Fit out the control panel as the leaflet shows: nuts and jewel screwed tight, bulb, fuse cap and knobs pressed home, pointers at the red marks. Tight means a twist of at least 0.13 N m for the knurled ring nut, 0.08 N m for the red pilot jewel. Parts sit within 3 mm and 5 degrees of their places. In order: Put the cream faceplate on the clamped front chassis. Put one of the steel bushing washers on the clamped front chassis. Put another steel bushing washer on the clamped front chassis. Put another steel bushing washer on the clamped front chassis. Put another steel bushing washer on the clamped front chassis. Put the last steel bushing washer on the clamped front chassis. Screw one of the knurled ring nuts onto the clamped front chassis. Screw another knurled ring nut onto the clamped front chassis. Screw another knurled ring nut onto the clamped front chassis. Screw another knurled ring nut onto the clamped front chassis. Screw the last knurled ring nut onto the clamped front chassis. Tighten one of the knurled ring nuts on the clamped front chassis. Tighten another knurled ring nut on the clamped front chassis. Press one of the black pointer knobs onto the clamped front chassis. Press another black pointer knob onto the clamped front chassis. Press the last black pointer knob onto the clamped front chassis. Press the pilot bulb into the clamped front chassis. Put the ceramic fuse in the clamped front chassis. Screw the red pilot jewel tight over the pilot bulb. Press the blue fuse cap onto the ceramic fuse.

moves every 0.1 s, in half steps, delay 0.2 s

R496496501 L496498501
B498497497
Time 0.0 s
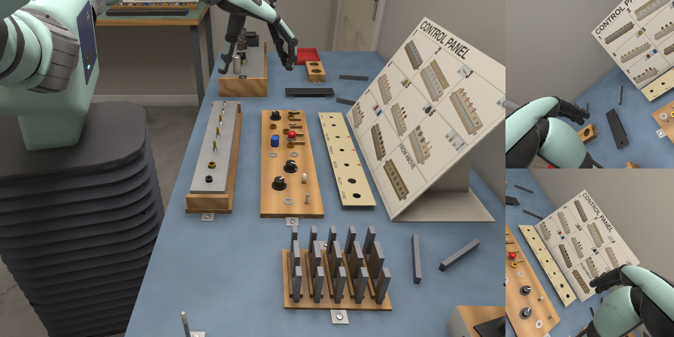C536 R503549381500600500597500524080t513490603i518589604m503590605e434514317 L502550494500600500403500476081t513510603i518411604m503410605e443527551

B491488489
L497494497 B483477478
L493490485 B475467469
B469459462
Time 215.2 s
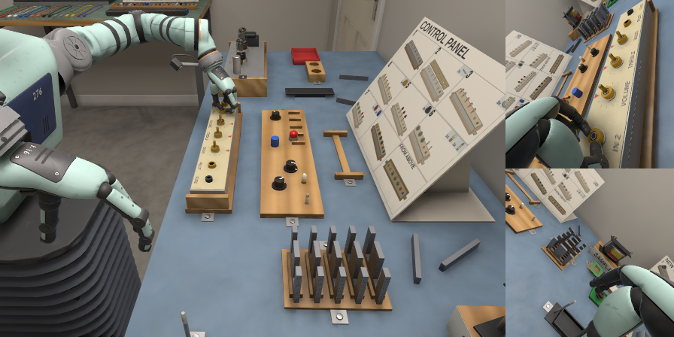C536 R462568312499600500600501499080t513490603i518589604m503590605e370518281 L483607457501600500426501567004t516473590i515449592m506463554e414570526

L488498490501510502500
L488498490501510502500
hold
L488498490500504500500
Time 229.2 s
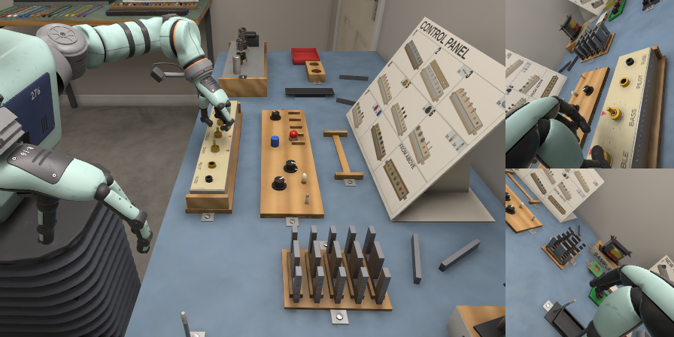C536 R462568312499600500600501499080t513490603i518589604m503590605e371517281 L481599421499600500416499554013t516479590i514442592m505464556e444568507

L496528463501440498500m500499503
L496532478500462500500m500499502
L498528493500484500500
L498516501
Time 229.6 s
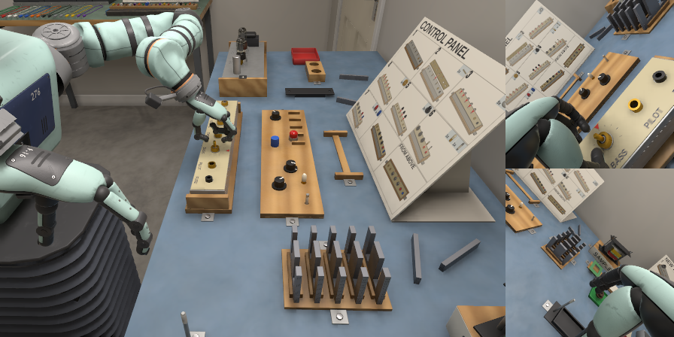C536 R462568311499600500600501499080t513490603i518589604m503590605e370518281 L480604412500600500400500507015t515480590i514441592m505464561e456562491

hold
hold
L498498499
Lt500497500i500503500
Lt500495500i501505500
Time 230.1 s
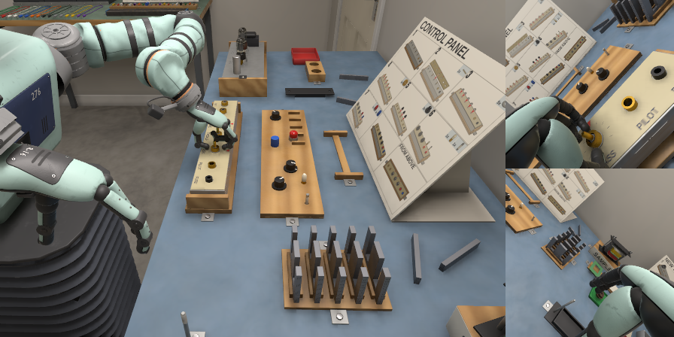C536 R462568312500600500600500499080t513490603i518589604m503590605e370518281 L480607412499600500400499503015t514480590i514441592m505463562e458563488

L498498501498500499500i501505500
Li501505500
Li500505500
Lt499504500i500505500
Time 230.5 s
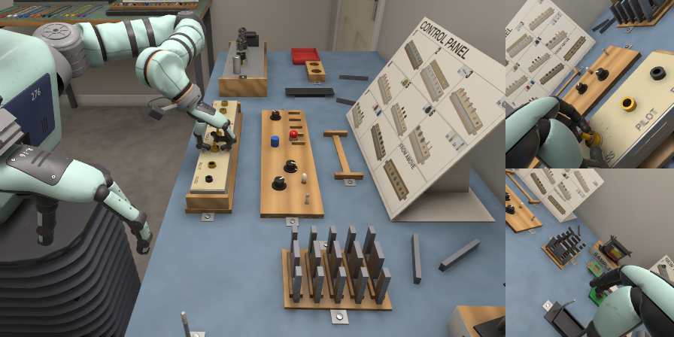C536 R462568311499600500600501499080t513490603i518589604m503590605e370518281 L480607412499600500400499503009t514476590i515445592m505463562e458563488

Lt500500499i500503499
L498498501501508498500t501492497i502508495m500500498
L498496501501516498500t502485493i503513491m500500497
L496496501500524500500t502484493i503515490
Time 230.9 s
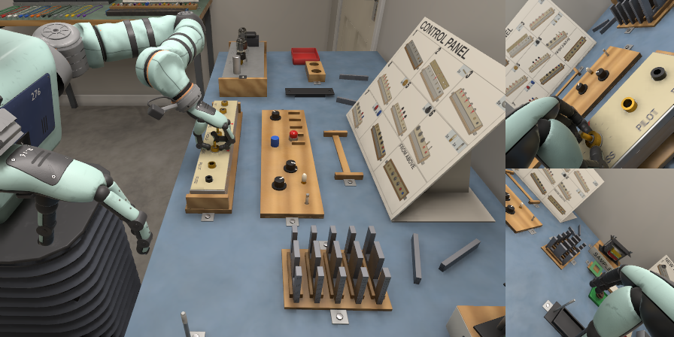C536 R462568311499600500600501499080t513490603i518589604m503590605e370518281 L481607412500600500400500503009t514477590i515449592m505463562e458563488

L496496499500532500500t502484492i504517489m500500497
L498496499500536500500
L497496497500538500500m500500497
L497496497500536500500
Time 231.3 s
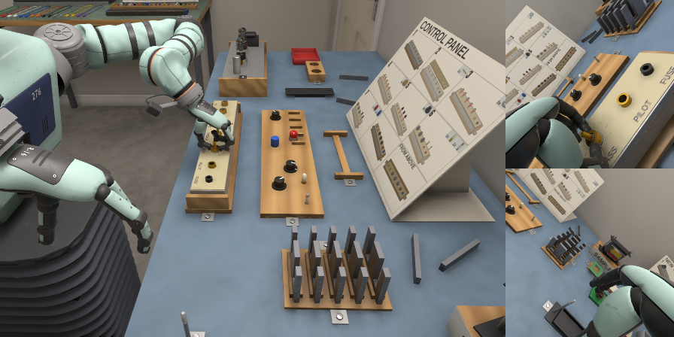C536 R462568312499600500600501499080t513490603i518589604m503590605e370518281 L481607412500600500402500521006t516474590i515449592m505463559e456567492

L497496497500536500500
L495498495498538499500t498485492m500500498
L493498494498538499500
L491496493500538500500e489522509
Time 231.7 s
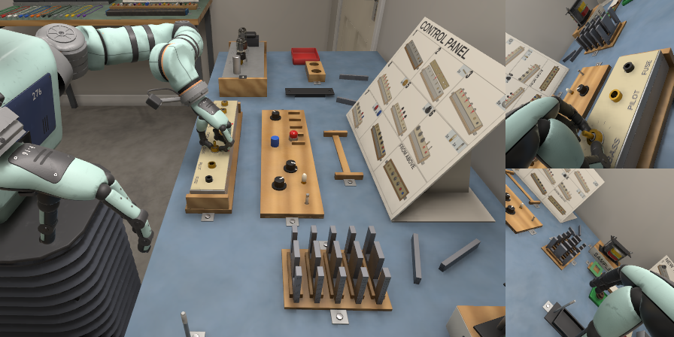C536 R462568312499600500600501499080t513490603i518589604m503590605e370518281 L481607412500600500412500547005t518474590i515449592m505463556e452571497

L491496493500536500500m500499498
L490498491499526502500
L488498490501516502500
L488498490502512501500
